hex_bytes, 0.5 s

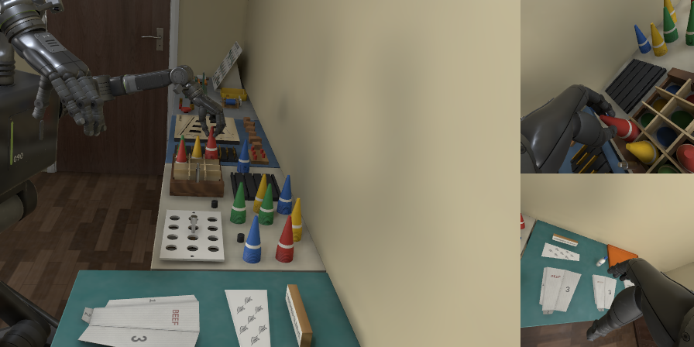R -291 245 761, 0 100 0, 95 0 -32, 96, tips 15 -12 123, 21 106 124, 4 106 125, -13 107 122, -28 104 102. L -121 525 1630, 9 100 -2, -98 9 18, 12, tips 15 -33 124, 24 -61 125, 6 -61 125, -10 -43 56, -22 -42 51. Base. Camera 680, 4 38 93, 99 -10 0

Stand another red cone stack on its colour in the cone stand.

8018058028008008000008008008008008008008008008008008008008008008007D680699A800800800FF6800800800800800800800800800800800800800800800800800800
